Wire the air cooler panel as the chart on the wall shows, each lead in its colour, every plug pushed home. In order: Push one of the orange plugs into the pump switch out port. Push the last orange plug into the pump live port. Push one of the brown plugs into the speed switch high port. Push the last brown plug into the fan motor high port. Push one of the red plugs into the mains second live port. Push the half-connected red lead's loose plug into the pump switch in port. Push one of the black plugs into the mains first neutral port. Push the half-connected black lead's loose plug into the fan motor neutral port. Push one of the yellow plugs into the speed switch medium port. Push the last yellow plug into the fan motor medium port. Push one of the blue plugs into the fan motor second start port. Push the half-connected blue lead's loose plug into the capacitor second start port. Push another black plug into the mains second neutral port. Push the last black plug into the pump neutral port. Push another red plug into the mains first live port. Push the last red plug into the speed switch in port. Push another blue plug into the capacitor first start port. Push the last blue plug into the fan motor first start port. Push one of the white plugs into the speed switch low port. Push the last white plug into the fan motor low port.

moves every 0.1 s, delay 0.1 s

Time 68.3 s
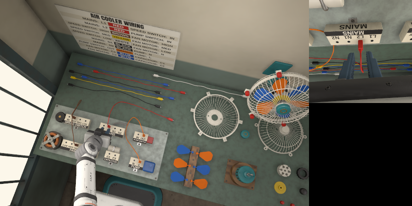C574 R439791299514584553402505517022e453696190

R507473502499487485500
R514479505497488484500
R523488507495491484500
R529496509493493483500
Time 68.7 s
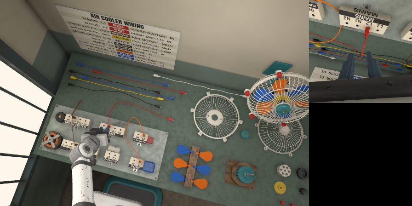C574 R441780299520581556403525498022e455696185

R533500510491494483500
R532501510490494483500
R533500509489494484500
R532500510489495485500
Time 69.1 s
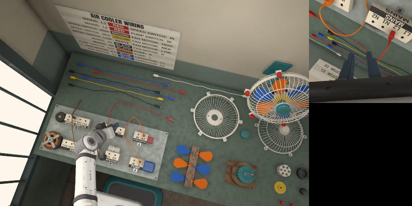C574 R454779303534581549412546485022e453696191

R533500510488495485500
R533500510487494485500
R532500510487494486500
R532500510486495487500
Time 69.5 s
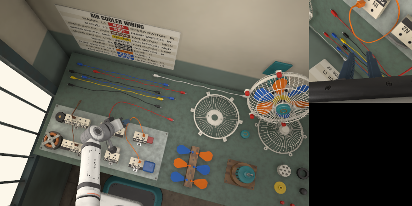C574 R467779307547579539425559469022e452697200

R533500510485495487500
R533500510485495487500
R533500509485495488500
R532500509484495489500
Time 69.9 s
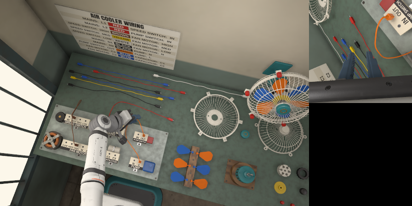C574 R480779311559576527440563452022e453699210

R532501510483495489500
R531504510483496490500
R529509508483496491500
R526513507482496492500
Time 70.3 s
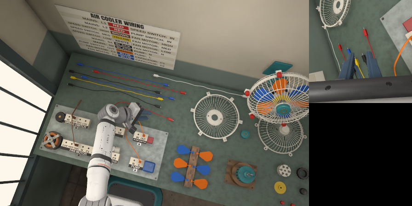C574 R493780316569571514453558433022e454702222

R521517506482495493500
R516519506482495494500
R514521504482495495500
R513522503481496496500
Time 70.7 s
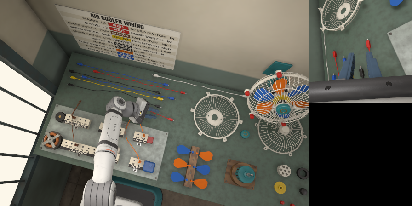C574 R502786318575566501463543418022e456708234

R512523502481495496500
R510522502481495496500
R509523501481495496500
R509523500481496497500
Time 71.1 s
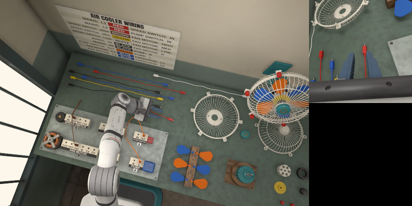C574 R507795319579560489471521407022e457714245

R508523499485496498500
R507521498489498499500
R504514499495499499500
R502505500
